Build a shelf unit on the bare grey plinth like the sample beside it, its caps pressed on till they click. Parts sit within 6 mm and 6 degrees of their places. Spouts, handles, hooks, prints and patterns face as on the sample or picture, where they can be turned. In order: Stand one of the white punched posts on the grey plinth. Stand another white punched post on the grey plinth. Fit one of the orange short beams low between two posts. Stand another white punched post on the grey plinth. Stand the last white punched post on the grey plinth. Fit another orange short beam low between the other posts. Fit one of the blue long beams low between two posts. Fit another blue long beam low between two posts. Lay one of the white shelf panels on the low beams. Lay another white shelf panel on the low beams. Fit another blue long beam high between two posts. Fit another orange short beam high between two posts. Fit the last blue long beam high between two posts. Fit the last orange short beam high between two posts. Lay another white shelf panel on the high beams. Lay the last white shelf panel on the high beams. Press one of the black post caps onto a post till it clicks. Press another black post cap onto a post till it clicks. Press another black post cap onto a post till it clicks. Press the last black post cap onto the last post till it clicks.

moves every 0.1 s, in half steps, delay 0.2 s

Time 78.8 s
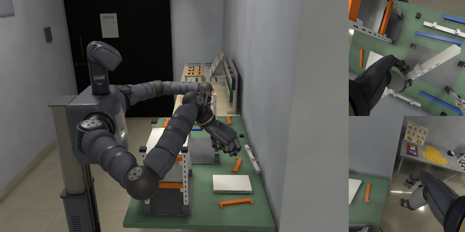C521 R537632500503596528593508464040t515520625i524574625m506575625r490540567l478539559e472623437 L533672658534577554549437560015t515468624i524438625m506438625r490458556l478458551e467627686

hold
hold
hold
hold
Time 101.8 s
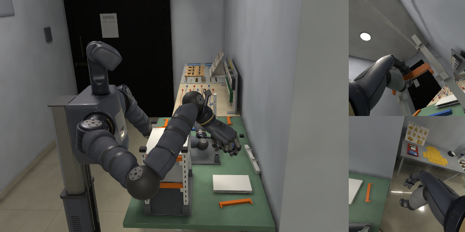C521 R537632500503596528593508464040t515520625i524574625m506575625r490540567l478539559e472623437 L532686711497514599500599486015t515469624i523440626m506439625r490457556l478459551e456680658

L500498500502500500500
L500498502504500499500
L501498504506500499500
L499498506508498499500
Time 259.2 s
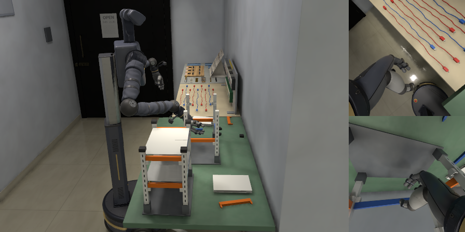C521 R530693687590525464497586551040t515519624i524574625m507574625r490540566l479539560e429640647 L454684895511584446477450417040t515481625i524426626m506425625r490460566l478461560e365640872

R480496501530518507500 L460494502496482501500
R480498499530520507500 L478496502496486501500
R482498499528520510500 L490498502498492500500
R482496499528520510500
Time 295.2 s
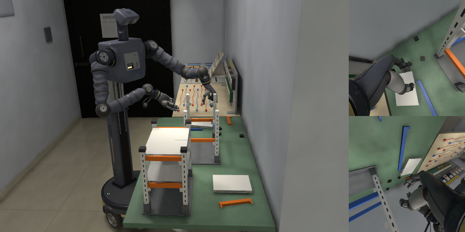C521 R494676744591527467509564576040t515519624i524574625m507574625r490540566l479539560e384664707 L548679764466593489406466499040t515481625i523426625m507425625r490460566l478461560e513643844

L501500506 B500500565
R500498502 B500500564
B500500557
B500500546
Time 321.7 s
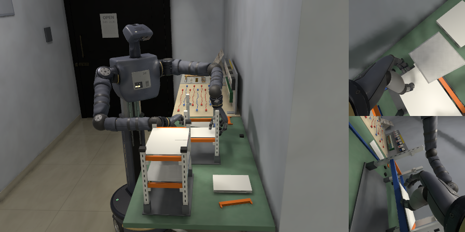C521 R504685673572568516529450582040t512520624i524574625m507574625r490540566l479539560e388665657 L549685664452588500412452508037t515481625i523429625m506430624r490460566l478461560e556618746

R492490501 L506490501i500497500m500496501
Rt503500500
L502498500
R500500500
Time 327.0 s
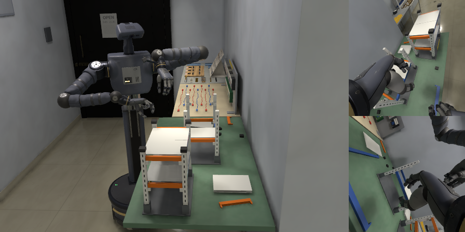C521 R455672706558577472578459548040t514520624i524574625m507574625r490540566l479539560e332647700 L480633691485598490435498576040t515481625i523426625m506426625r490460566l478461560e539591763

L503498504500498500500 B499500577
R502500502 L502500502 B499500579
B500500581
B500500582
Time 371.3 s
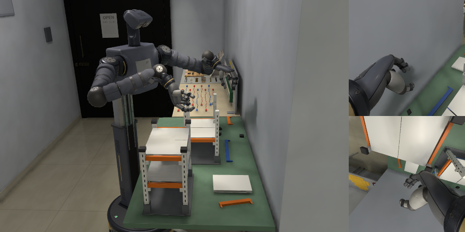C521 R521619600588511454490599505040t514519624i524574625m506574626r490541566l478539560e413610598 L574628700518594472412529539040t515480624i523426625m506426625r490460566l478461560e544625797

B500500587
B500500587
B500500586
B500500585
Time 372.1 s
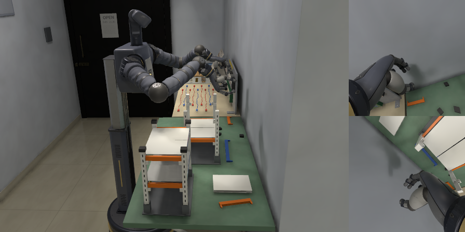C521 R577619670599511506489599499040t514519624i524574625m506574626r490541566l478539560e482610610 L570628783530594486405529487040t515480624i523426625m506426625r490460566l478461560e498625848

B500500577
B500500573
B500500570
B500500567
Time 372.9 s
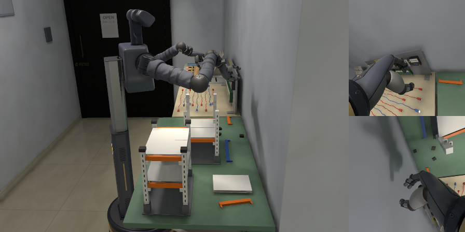C521 R591619734589511544490599495040t514519624i524574625m506574626r490541566l478539560e529610645 L540628835534594498417529451040t515480624i523426625m506426625r490460566l478461560e444625868

B500500546
B500500540
R500498498 B500500535
L502500498 B500500530
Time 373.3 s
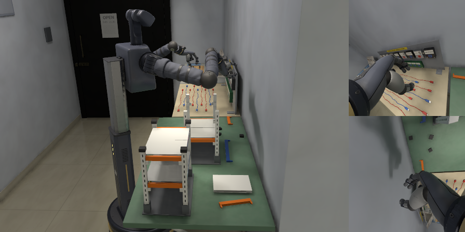C521 R589619758582511556491599494040t514519624i524574625m506574626r490541566l478539560e540610661 L525628851533594503425529440040t515480624i523426625m506426625r490460566l478461560e425625869

R500500498 B500500525
B500500519
R499500496 B500500513
R501500496 L502498498500502500500 B500500507
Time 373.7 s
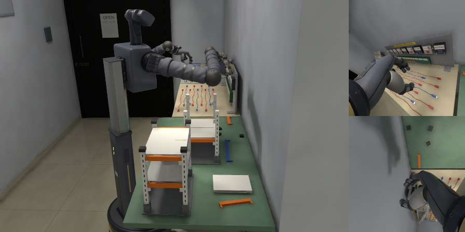C521 R587619770577511563492599493040t514519624i524574625m506574626r490541566l478539560e546610670 L516628858533594506430529435040t515480624i523426625m506426625r490460566l478461560e415625869

hold
hold
hold
hold
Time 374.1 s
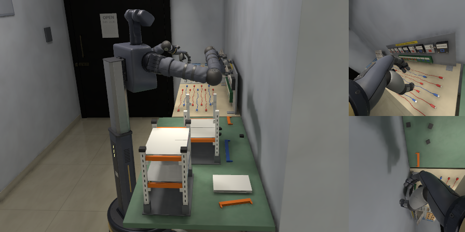C521 R587619772576511564492599493040t514519624i524574625m506574626r490541566l478539560e546610671 L515628859533594506430529434040t515480624i523426625m506426625r490460566l478461560e413625869

hold
R499508496498502502500
R502518489497504505500
R503530479496510511500
R503542469493514517500
R503560455492518524500
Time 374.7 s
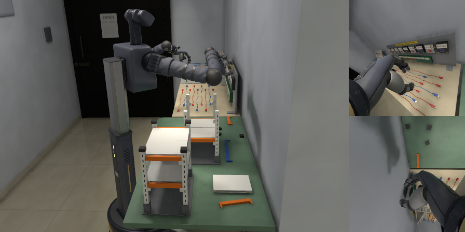C521 R587623769578515560487599491040t514519624i524574625m506574626r490541566l478539560e546611670 L515628859533594506430529434040t515480624i523426625m506426625r490460566l478461560e414625869

R505574442490520528500
R506580438490520528500
R504580437490518528500
R502582437491518530500
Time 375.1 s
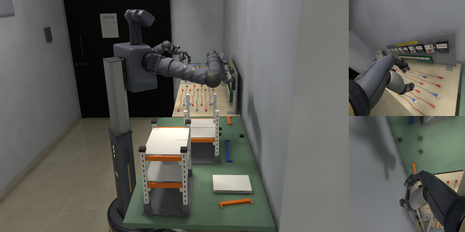C521 R588636759581532549470595488040t514519624i524574625m506574626r490541566l478539560e544613665 L515628859533594506430529434040t515480624i523426625m506426625r490460566l478461560e414625869

R502582437491518530500
R500582439491518532500
R500580437491518534500
R498580438491516534500
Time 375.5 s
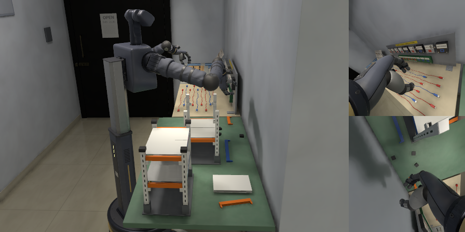C521 R588658743576555534446583488040t514519624i524574625m506574626r490541566l478539560e540615660 L515628859533594506430529434040t515480624i523426625m506426625r490460566l478461560e414625869

R498580438491514532500
R496580438491514534500
R494580438491514534500
R490580437491512534500
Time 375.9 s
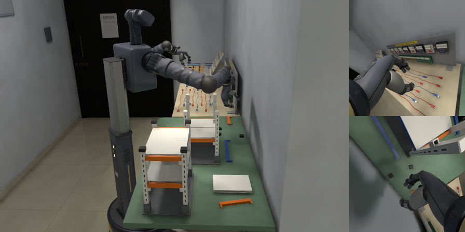C521 R587676729563575522425566491040t514519624i524574625m506574626r490541566l478539560e538617657 L515628859533594506430529434040t515480624i523426625m506426625r490460566l478461560e414625869

R486582437493512533500
R482580436493512533500
R477578435493512533500
R473578435493512533500
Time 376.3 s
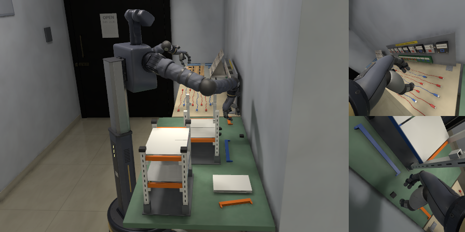C521 R583694715543589512410544495040t514519624i524574625m506574626r490541566l478539560e536622656 L515628859533594506430529434040t515480624i523426625m506426625r490460566l478461560e414625869

R469576436493510532500
R465572435493510532500
R465566433493512532500
R467552434493512532500
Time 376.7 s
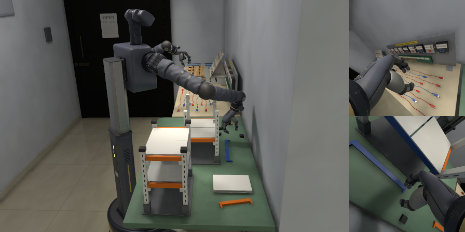C521 R577709702524597506403524500040t514519624i524574625m506574626r490541566l478539560e534627658 L515628859533594506430529434040t515480624i523426625m506426625r490460566l478461560e414625869

R473534435494512527500
R480512440497508519500e497500496
R485496446497504509500
R494492461498502502500
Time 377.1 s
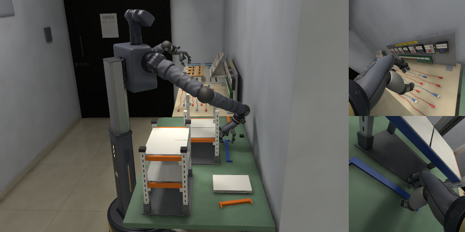C521 R570719688502600501400502509040t514519624i524574625m506574626r490541566l478539560e534631660 L515628859533594506430529434040t515480624i523426625m506426625r490460566l478461560e414625869

R498496478
R500498490
hold
hold
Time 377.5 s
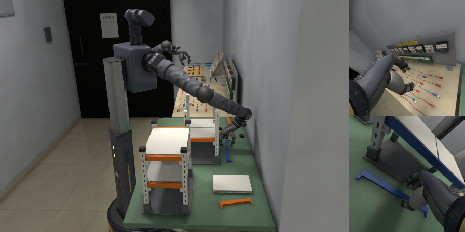C521 R568718680500600500401500510040t514519624i524574625m506574626r490541566l478539560e533629657 L514628859533594506430529434040t515480624i523426625m506426625r490460566l478461560e414625869

hold
R500508502
R501520504
R501528504
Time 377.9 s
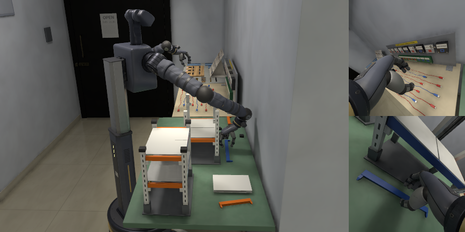C521 R568718680500600500401500510040t514519624i524574625m506574626r490541566l478539560e533630657 L515628859533594506430529434040t515480624i523426625m506426625r490460566l478461560e414625869

R502530502498502500500
R500524500
R500514498500500500500
R500506498
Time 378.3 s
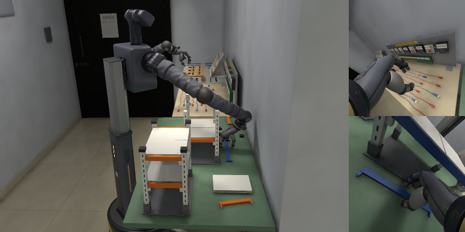C521 R569725681500600500401500511040t514519624i524574625m506574626r490541566l478539560e533634662 L515628859533594506430529434040t515480624i523426625m506426625r490460566l478461560e414625869

hold
hold
Rm501501500
Rt501505500i500496500m501496500
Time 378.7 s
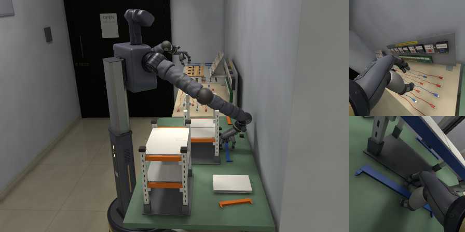C521 R569725681500600500401500511040t515519624i524574625m506574625r490541566l478539560e533634662 L515628859533594506430529434040t515480624i523426625m506426625r490460566l478461560e414625869

Rt500512500i500488500m500488500
Rt500512500m500488500
Rt500511500i500490500
Rt500504500m500495500
Rt500500499i500499500m500499500
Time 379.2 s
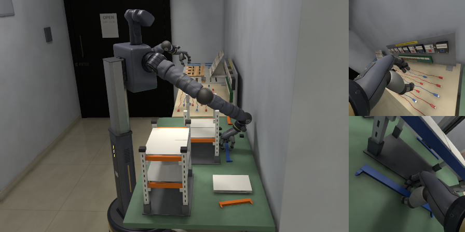C521 R569725681500600500401500511018t515529625i524562626m507562626r490541566l478539560e533634662 L514628859533594506430529434040t515480624i523426625m506426625r490460566l478461560e414625869

Rt501507497i499497498m500496498r500500499l501500499
Rt502514496i499495498m499494497r500500497l501500497
Rt502518495i499493498m499493497
Ri499493498r500500497l501500497
Ri499492498m500492497r500500497l501500497
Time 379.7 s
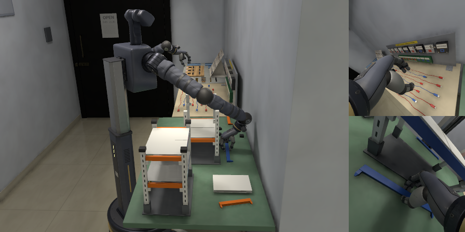C521 R569725681500600500401500511016t515530624i524561625m506561625r490541564l479539558e533634662 L515628859533594506430529434040t515480624i523426625m506426625r490460566l478461560e414625869

Rr500500497
Rr500500497l500500498
Rr500500497l500500498
R498500502
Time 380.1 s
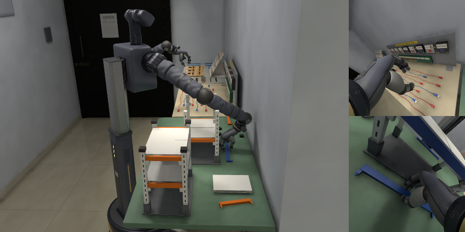C521 R569725681500600500401500511015t515531624i524561625m506561625r490540561l480539555e533634662 L515628859533594506430529434040t515480624i523426625m506426625r490460566l478461560e414625869

R499498506r500501498l500501498
R500492512
R499486518
R499478531r499501499l500501499
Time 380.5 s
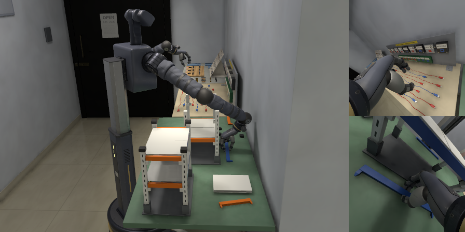C521 R568725682500600500401500510015t515531624i524561625m506561625r491541558l479540552e533634662 L515628859533594506430529434040t515480624i523426625m506426625r490460566l478461560e414625869

R499468543
R502448550502504500500
R506426550502508498500r500501499l500501500
R507412545504510497500e506460475
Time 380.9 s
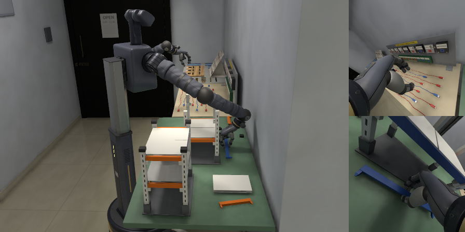C521 R568719689500600500401500511015t515531624i524561625m506561625r490542557l478541551e534631661 L515628859533594506430529434040t515480624i523426625m506426625r490460566l478461560e414625869

R507404543504512497500e506458475
R507402541504512497500e505462479
R508402539504512497500e503466483
R508400537504510497500e504468487
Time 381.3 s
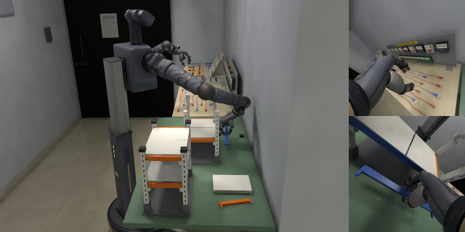C521 R570700699503600502402502519015t515531624i524561626m506561625r490542556l478542551e535623656 L515628859533594506430529434040t515480624i523426625m506426625r490460566l478461560e414625869

R508402537506510497500e504470489
R508402535506510497500
R508402537504510497500
R506402539506512497500
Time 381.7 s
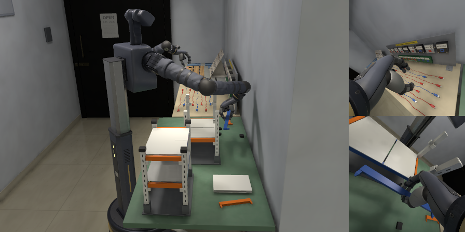C521 R572676709506600505404504527015t515531624i524561626m506561625r490542556l478542551e536616653 L515628859533594506430529434040t515480624i523426625m506426625r490460566l478461560e414625869

R505402542508512497500
R503404542507514495500
R501406544507514495500
R498408549511516494500e509476507
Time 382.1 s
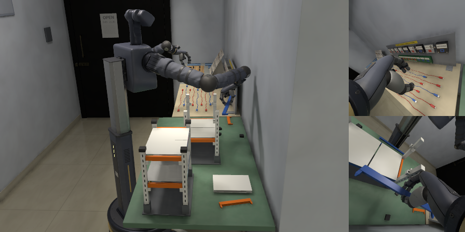C521 R573657716509599508406505535015t515531624i524561626m506561625r490542556l478542551e538612654 L515628859533594506430529434040t515480624i523426625m506426625r490460566l478461560e414625869

R495410556515518494500e509476507
R491418560517520493500
R488426563521522493500
R484432567527522492500
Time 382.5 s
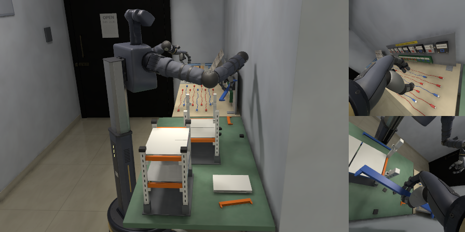C521 R573638728515598516412506547015t515531624i524561626m506561625r490542556l478542551e540607656 L515628859533594506430529434040t515480624i523426625m506426625r490460566l478461560e414625869

R481438572529522491500
R481440574531520493500
R482440578531518493500
R482442580532516495500e508498515
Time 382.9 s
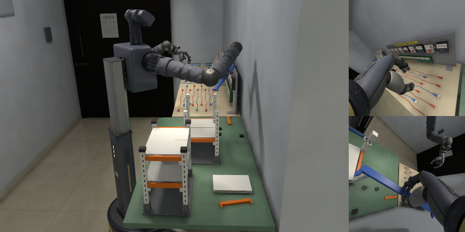C521 R570623744525592530421501562015t515531624i524561626m507561625r490542556l478542551e541607656 L515628859533594506430529434040t515480624i523426625m506426625r490460566l478461560e414625869

R485444581532514495500
R485444583532512495500
R485444583532512495500
R487444581534510495500
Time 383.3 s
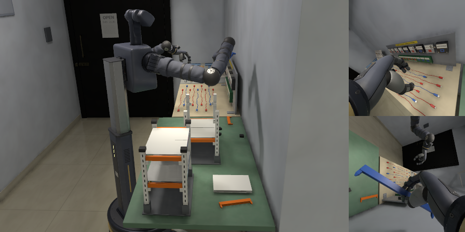C521 R567610762533582547429488569015t515531624i524561626m507561625r490542556l478542551e543607661 L515628859533594506430529434040t515480624i523426625m506426625r490460566l478461560e414625869

R486446579534510497500
R487452573534510497500
R490460562536508496500e506512523
R493474544532508497500e499516508
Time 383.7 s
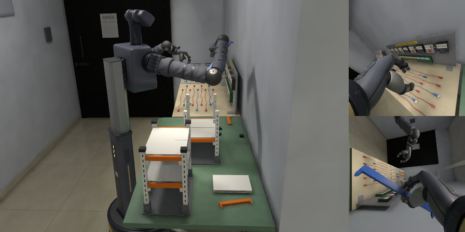C521 R564596782540566564435472570015t515531624i524561626m507561625r490542556l478542551e546610670 L515628859533594506430529434040t515480624i523426625m506426625r490460566l478461560e414625869

R494484525526506498500
R498494511520504499500t500516495i498491497
R500502502514502498500
hold
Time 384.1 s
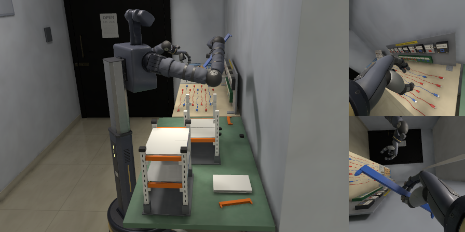C521 R563592789544551574437459566015t515531624i524561625m507561625r490542556l478542551e546613671 L515628859533594506430529434040t515480624i523426625m506426625r490460566l478461560e414625869

R500500500502500500500
R500498500
hold
hold
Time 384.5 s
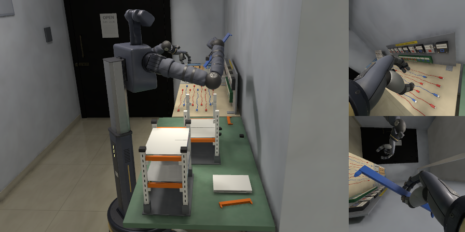C521 R563592789545549575437457565015t514531624i523560625m507561625r490542556l478542551e545615670 L515628859533594506430529434040t515480624i523426625m506426625r490460566l478461560e414625869

B499500496
B498500487
B497500476
L501498496 B497500466
R501500494 B495500457
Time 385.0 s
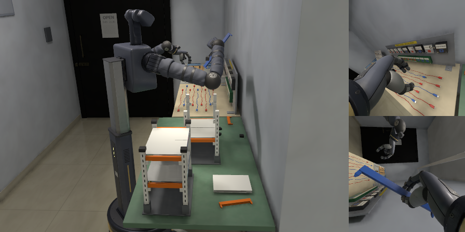C521 R564592786546549574439457567015t514531624i523560625m507561625r490542556l478542551e542615666 L517628857533594505429528436040t515480624i523426625m506426625r490460566l478461560e418625869

B494500449
B493500442
R497498496 B493500436
L500500498 B492501430
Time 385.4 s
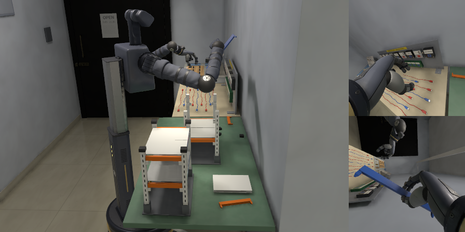C521 R569592761558549566450457575015t514531624i523560625m507561625r490542556l478542551e528615648 L533628839533594500419528448040t515480624i523426625m506426625r490460566l478461560e436625867

B491501425
B491501422
R498498498 B491501420
L498498498 B490501419
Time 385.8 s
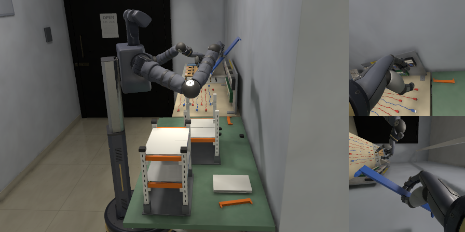C521 R568592732569549553465457584015t514531624i523560625m507561625r490542556l478542551e503615625 L548628814533594493411528465040t515480624i523426625m506426625r490460566l478461560e462625859

R498498500 B490501419
R496498501500502500500 B491501421
B491501423
B491501427
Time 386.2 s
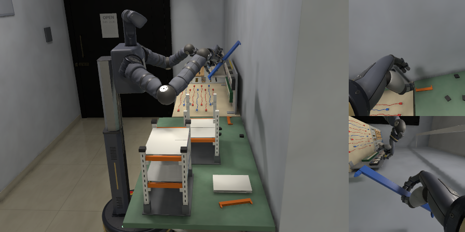C521 R559592695580549535487457589015t514531624i523560625m507561625r490542556l478542551e470615608 L560628780530594485405528487040t515480624i523426625m506426625r490460566l478461560e487625845

B492501432
B493501438
L501500504 B494501444
L501500504 B494501451
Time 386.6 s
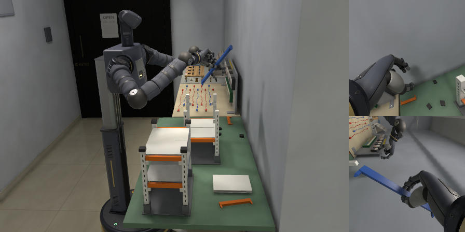C521 R544592665586549516507457590015t514531624i523560625m507561625r490542556l478542551e439615599 L563628748526594479404528508040t515480624i523426625m506426625r490460566l478461560e505625828

R502500502 B495500460
B497500470
R501498504t502516496 L501500504 B498500479
B499500487
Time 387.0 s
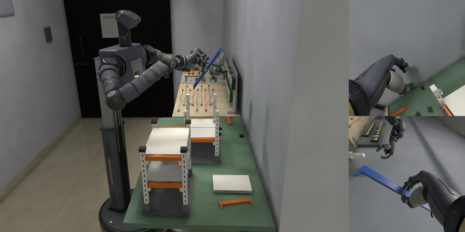C521 R531592648587549504519457588015t514531624i523560625m507561625r490542556l478542551e421615598 L562628728523594476407529521040t515480624i523426625m506426625r490460566l478461560e514625816

R503500506500498500500 L501500504
R503500504
L500500502
hold
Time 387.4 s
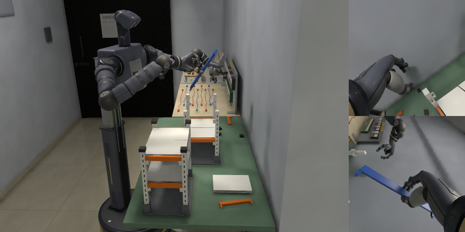C521 R528592645587549502522457588015t515530625i523560625m506561625r490542556l478542551e418615598 L561628723523594475407529524040t515480624i523426625m506426625r490460566l478461560e516625814

hold
R500500500500504502500
R502502500501508506500
R499504506503514508500
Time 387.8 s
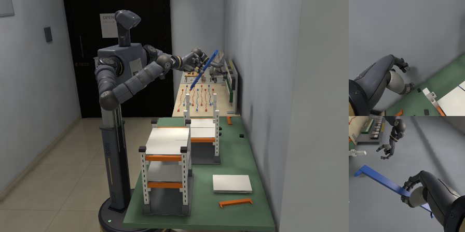C521 R528592645587549502522457588015t515530625i523560625m506561625r490542556l478542551e418615598 L561628724522594475407529524040t515480624i523426625m506426625r490460566l478461560e516625814

R496508513504520512500
R493514521506526513500
R488520528508532513500
R487526532511534508500
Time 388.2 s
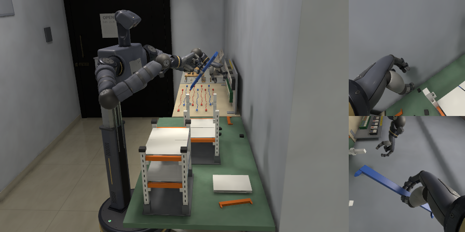C521 R528594647583555493535457583015t515530625i523560625m506561625r490542556l478542551e418611597 L561628724522594475407529524040t515480624i523426625m506426625r490460566l478461560e516625814

R485530535513534506500
R485532535514534502500
R485530535516534497500
R485530533517534491500
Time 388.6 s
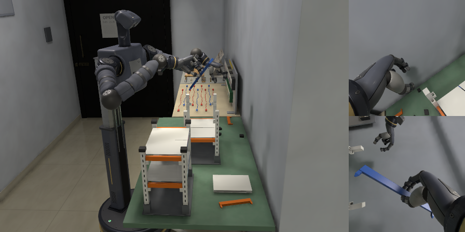C521 R525602654575562477559453565015t515530625i523560625m506561625r490542556l478542551e422617600 L561628724522594475407529524040t515480624i523426625m506426625r490460566l478461560e516625814

R483530533516532487500
R483530531518530485500
R483530531519526481500
R482530529519522479500
